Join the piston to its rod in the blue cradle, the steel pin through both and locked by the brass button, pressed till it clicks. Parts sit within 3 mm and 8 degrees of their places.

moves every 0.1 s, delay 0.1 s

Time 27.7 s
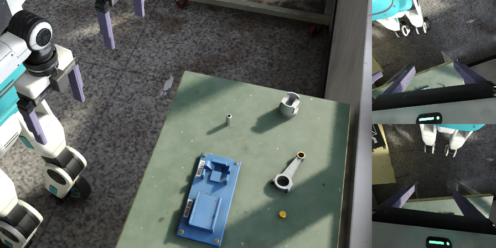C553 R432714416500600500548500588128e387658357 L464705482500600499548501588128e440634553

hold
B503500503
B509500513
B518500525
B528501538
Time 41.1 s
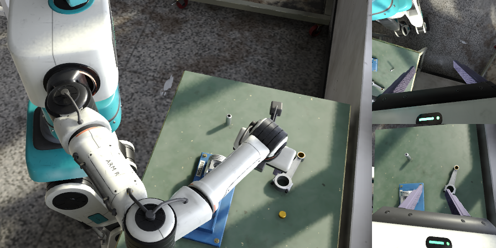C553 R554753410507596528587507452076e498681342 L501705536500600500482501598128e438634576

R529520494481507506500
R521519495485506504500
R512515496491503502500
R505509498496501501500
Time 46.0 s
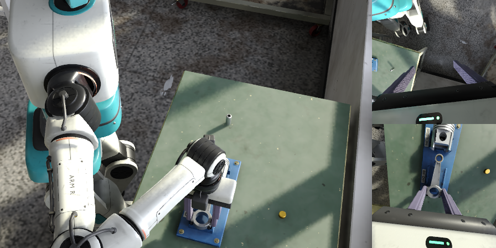C553 R513758376500600500596500473050e460687323 L501705536500600499482501598128e437634576

R504503511501499499500
R505503515
R504502517500500500500
R504500517e520493505
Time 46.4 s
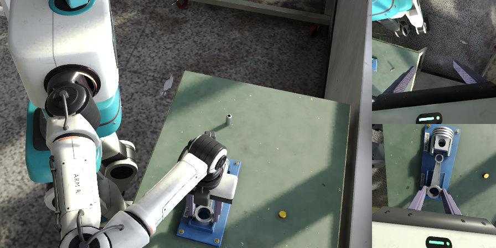C553 R514760381501600501596500473050e466686325 L501705536500600499482501598128e437634576

R504500515e517494505
R504500512e512497504
R502500508e507499502
R502500504e502499501
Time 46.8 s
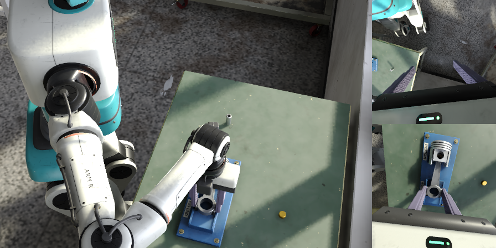C553 R516760387500600500596500473050e472684327 L501705536500600499482501598128e438634576

Re500500500
hold
hold
hold
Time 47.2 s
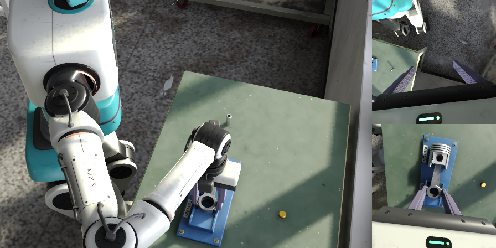C553 R516760387500600500596500473050e472684327 L501705536500600499482501598128e438634576

R500500500500500500518
hold
hold
hold
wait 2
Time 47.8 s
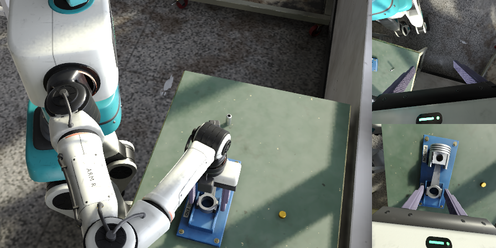C553 R516760387500600500596500473068e472684327 L501705536500600499482501598128e438634576

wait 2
R499494500
R500487503
R503480513
R506477525500500500474
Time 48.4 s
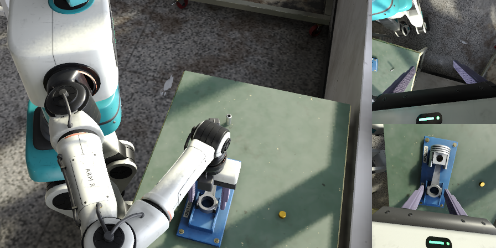C553 R516756389501600501596500473068e474683327 L501705536500600499482501598128e438634576

R510480540e542483521
R513486553
R514492560
R514499562
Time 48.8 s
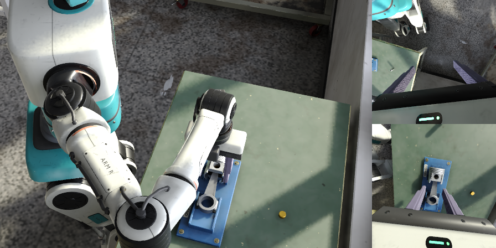C553 R521749408501600500596499473041e496676341 L501705536500600500482501598128e438633576

R515504562e548491552
R515508562e542494556
R515512562e536501558
R514514560e529505557
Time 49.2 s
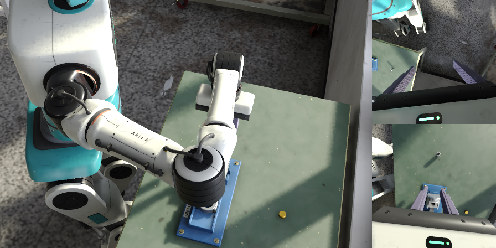C553 R527751435500600499596500473042e515673365 L501705536500600500482500598128e438633576

R512515552
R510515540
R507513524
R504510510
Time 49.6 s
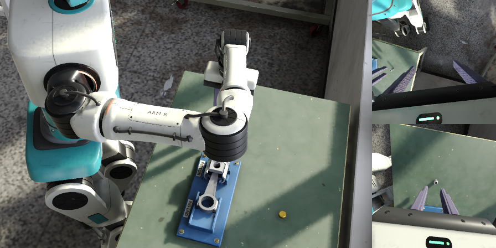C553 R532757455500600500596500473042e522676383 L501705536500600499482501598128e438634576

hold
R501502500
hold
hold
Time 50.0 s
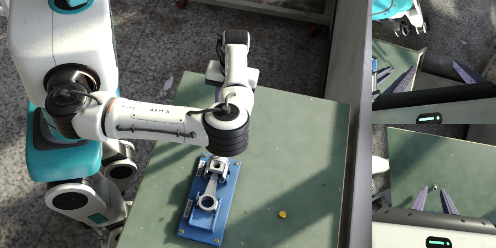C553 R532759456501600500596500473042e522677383 L501705536500600499482501598128e438634576

hold
R501504499
R501508499
R502510498499500501500
R502510499
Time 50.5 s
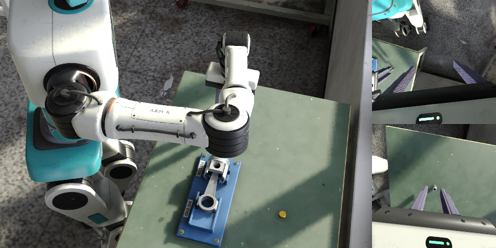C553 R533761456500600500596500473042e522679383 L501705536500600499482501598128e438634576

hold
R500502500
hold
R500500500500500500460
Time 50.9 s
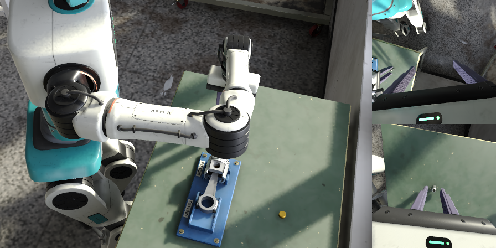C553 R533763456500600500596500473042e522680383 L501705536500600499482501598128e438634576

R500500500500500500460
R500500500500500500460
hold
R500500500500500500462
hold
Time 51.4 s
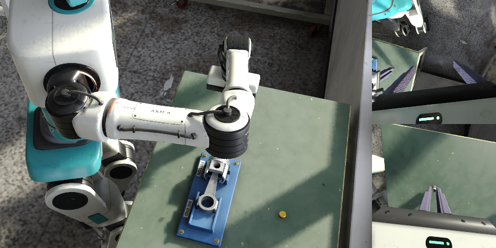C553 R533763456500600500596500473014e522680383 L501705536500600499482501598128e438634576

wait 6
R500495499
R499489497
R497482489
R495477478
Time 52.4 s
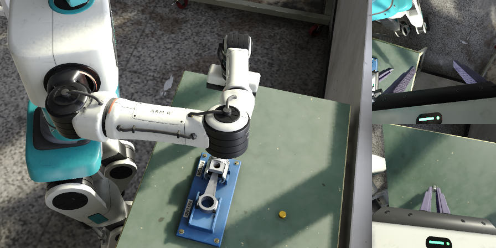C553 R533760455500600500596500473014e521677381 L501705536500600499482501598128e438634576

R492475464
R489475454
R488476450e475488451
R488478449e471489453
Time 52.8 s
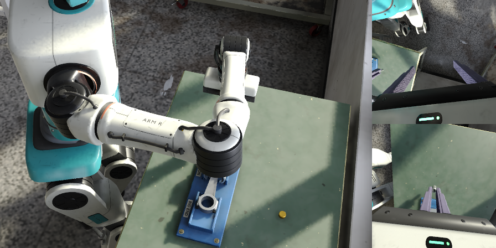C553 R529749438501600501596500473014e513672362 L501705536500600499482501598128e438634576

R487482448
R487487449
R490496458
R493503469
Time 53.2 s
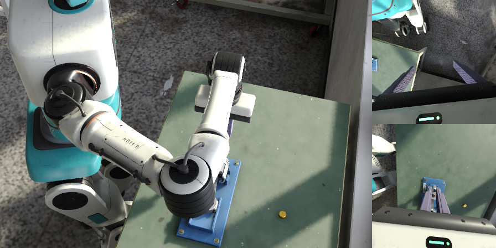C553 R524742417500600501596500473014e499673344 L501705536500600499482501598128e438634576

R496507482
R498506493
R500504498
hold
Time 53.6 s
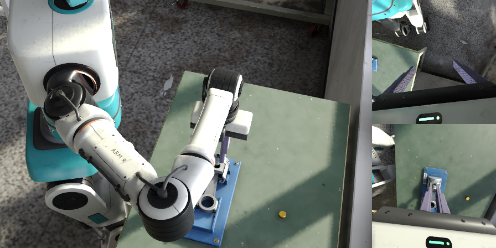C553 R522745410500600500596500473014e495675340 L501705536500600499482501598128e438634576

R500500500
hold
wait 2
R500502500
R500504501
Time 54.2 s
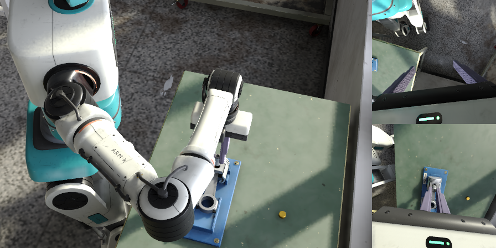C553 R522745410500600500596500473014e495675340 L501705536500600499482501598128e438634576

R500507501
R500509501
R500510501
R500510500
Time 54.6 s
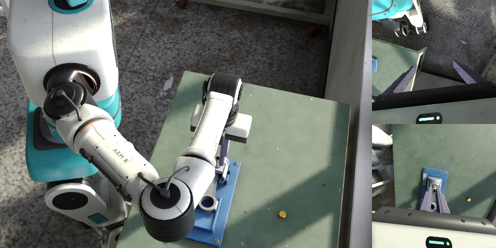C553 R522749410500600500596500473014e496676341 L501705536500600499482501598128e438634576

R500510500
R500510500
R500507500
R500504500
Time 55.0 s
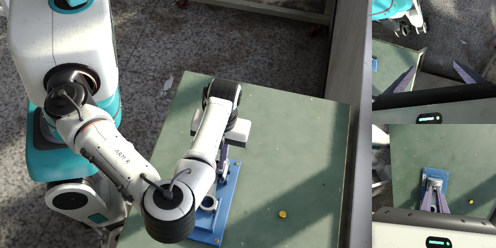C553 R522753410500600500596500473014e496678341 L501705536500600499482501598128e438634576

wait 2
R500500500
hold
R500500500500501500518
hold
R500500500500500500500
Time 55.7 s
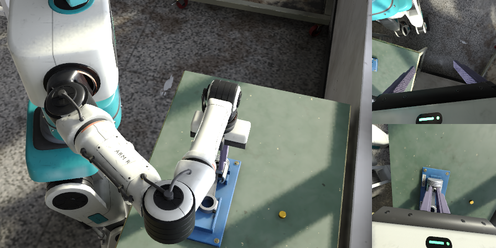C553 R522753410500600500596500472014e496678341 L501705536500600499482501598128e438634576

hold
hold
hold
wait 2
R500495500
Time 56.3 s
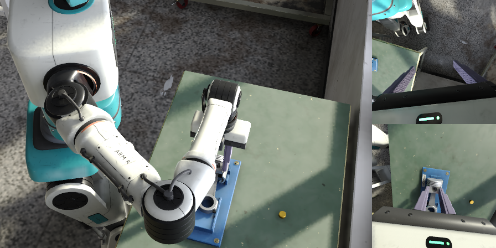C553 R522753410500600500596500473032e496678341 L501705536500600499482501598128e438634576

R502490498
R510488493
R521489487500500500512
R532495479
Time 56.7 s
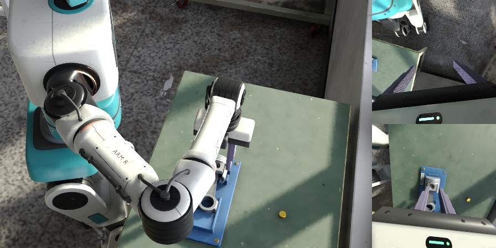C553 R527749407500600500596500473032e495677340 L501705536500600499482501598128e438634576

R542503472e498498499
R546512470e501502500
R547517470e505506503
R545522470e508506506
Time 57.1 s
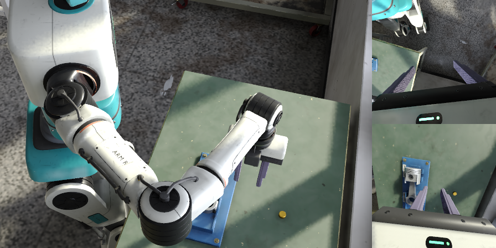C553 R546752395499600500596501473044e496678340 L501704536501600499482501598128e438633576

R544523471
R537522476
R527520482
R516515490
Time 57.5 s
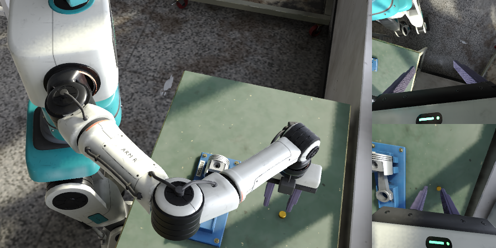C553 R562762384499600500596501473044e500681344 L501705536500600499482501598128e438634576

R507510496
hold
hold
R500500500
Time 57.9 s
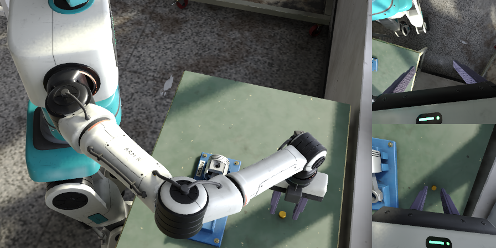C553 R563764383500600500596500473044e501682345 L501705536500600499482501598128e438634576

hold
hold
R500504500
R499508500
R499510500
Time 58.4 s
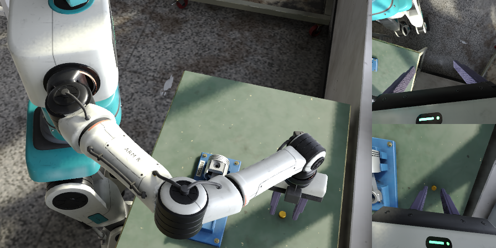C553 R563766383500600500596500473044e501682345 L501705536500600499482501598128e438634576

R500509500501500500500
R500506500
hold
hold
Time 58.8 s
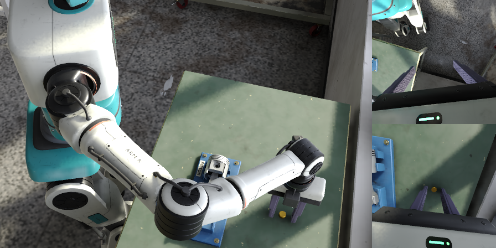C553 R563769383500600500596501473044e501684345 L501705536500600499482501598128e438634576

R500500500500500499460
R500500500500500499460
R500499500500500500460
R500499500500500500462
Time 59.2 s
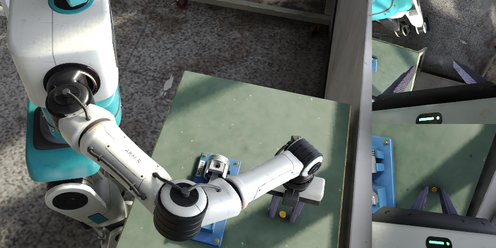C553 R563769383500600500596500473017e501683344 L501705536500600499482501598128e438634576

hold
hold
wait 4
R499495500
R497488502
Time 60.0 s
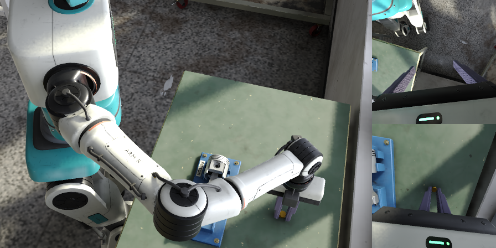C553 R563768383500600500596500473017e500683344 L501705536500600499482501598128e438634576

R488480509
R476475517
R464472524
R455473530
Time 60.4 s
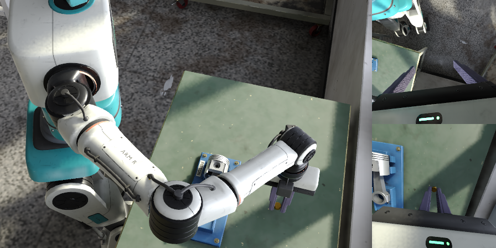C553 R556759388501600500596499473017e496680341 L501705536500600499482501598128e438634576

R451475532e491489494
R450478533
R452484532
R456491530
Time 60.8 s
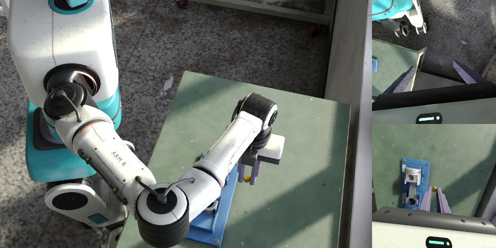C553 R535749402502600500596498473017e494676339 L501705536500600499482501598128e438634576

R467500522
R480506513
R491508506
R498506502
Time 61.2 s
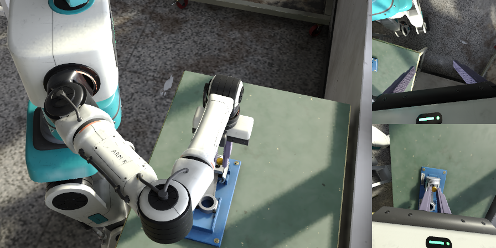C553 R523749410501600500596499473017e495676340 L501705536500600499482501598128e438634576

R500503501
R500501500
hold
hold
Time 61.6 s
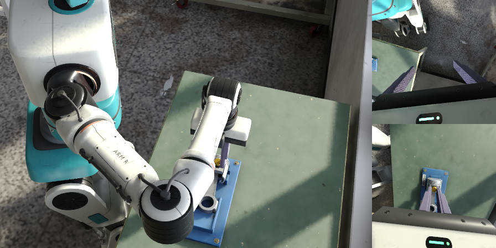C553 R523750410500600500596500473017e495677340 L501705536500600499482501598128e438634576

hold
R500501500
R500503500
R500505499
R500506499
R500506500
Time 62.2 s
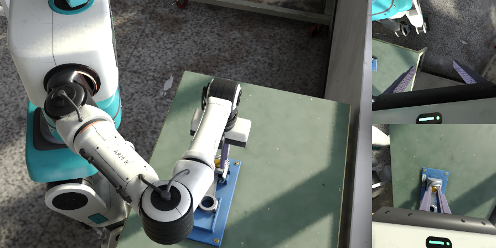C553 R523752410500600500596500473017e495677340 L501705536500600499482501598128e438634576

R500506500
R500505500
R500506500
R500507500
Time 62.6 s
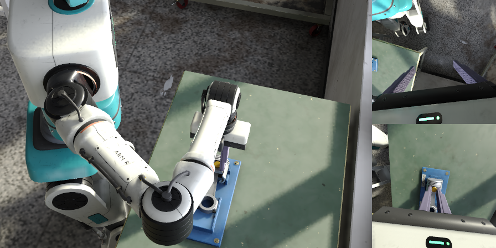C553 R522753410501600500596500473017e496678340 L501704536500600499482501598128e438634576

hold
hold
R501503500500500500540
R501501500500500500540
R501501500500500500540
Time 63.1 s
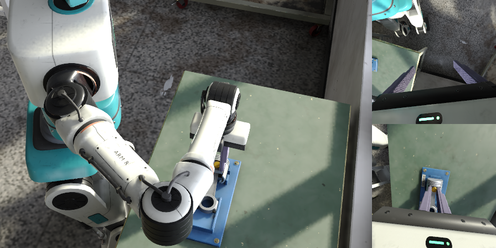C553 R522754410501600500596500473017e495678340 L501705536500600499482501598128e438634576

R501501500500500500540
R501501500500500500540
R499499500500500500523
R500494500
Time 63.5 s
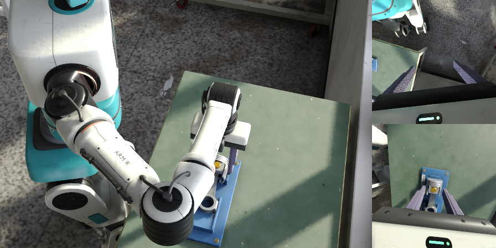C553 R523754410500600500596500473057e496678340 L501705536500600499482501598128e438634576

R500487500
R498475501
R495463502e497485499
R492455504e498481501
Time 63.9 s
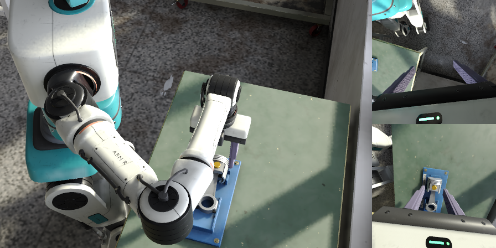C553 R522743411501600501596499473060e495675340 L501704536500600499482501598128e438634576

R489453505e499481503
R490463504
R494476503
R497489502
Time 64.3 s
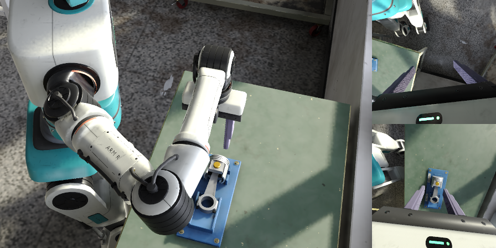C553 R518727412501600501596499473060e494668341 L501705536500600499482501598128e438634576

hold
hold
hold
hold
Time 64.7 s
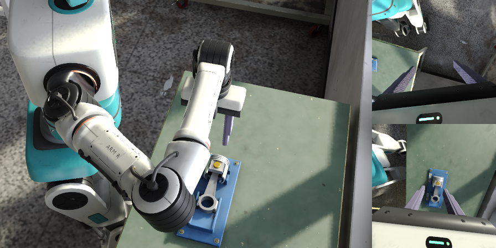C553 R518727413501600500596500473060e494668341 L501705536500600499482501598128e438634576

hold
hold
hold
hold
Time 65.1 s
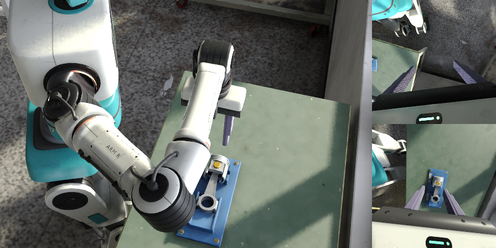C553 R518727412501600500596500473060e494668341 L501705536500600499482501598128e438634576

done
